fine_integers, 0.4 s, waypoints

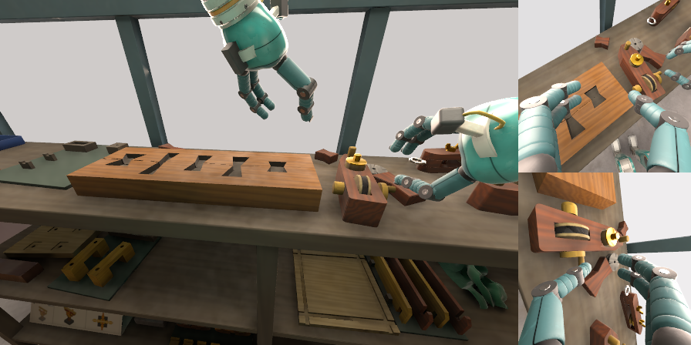R 548 -1 94, 59 54 -60, 61 19 77, 37, tips 0 -28 145, 12 26 146, -12 26 146. L 484 194 170, 60 -14 -79, -21 -98 1, 68, tips 0 43 145, 12 -42 147, -12 -42 147. Base. Head 33 28. Camera 184 50 224, 74 48 -47, 54 -84 0
54772,-85,9429,13683,22265,12564,3717,0,-2789,14529,1152,2637,14640,-1151,2641,14627,48355,19412,17004,28786,-3018,9952,6802,0,4336,14540,1151,-4169,14660,-1152,-4185,14673,0,0,0,5759,4888

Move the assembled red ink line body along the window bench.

54791,-113,9417,13694,22272,12562,3786,0,-2792,14523,1152,2597,14612,-1152,2600,14599,48391,19557,16960,28770,-3061,9920,6887,0,4383,14533,1152,-4197,14661,-1151,-4252,14676,5,1,0,5734,4888
